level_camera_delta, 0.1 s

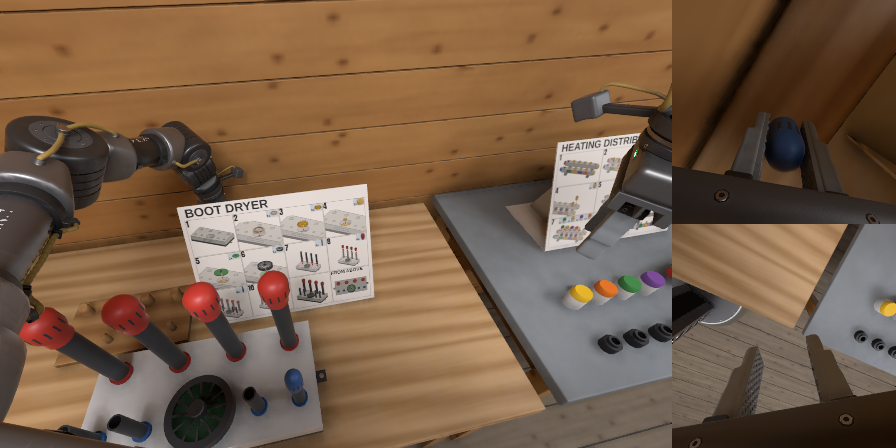R 319 270 236, 0 100 0, 66 0 75, 40. L -299 609 583, 15 98 10, 52 0 -85, 27. Base. Camera 693, 0 73 69, 100 0 0

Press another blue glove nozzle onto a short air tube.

R500500500 L505445494500507500473 B500500500
